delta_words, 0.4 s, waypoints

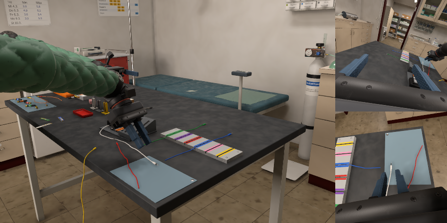R -82 329 769, 49 78 -40, -63 0 -78, 22. L -194 219 1312, 82 7 -57, -57 -5 -82, 110. Camera 391, -1 29 96, 100 3 0

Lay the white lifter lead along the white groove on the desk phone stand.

R right 30 down 28 near 22 ccw 1 L away 1 tipaway 0
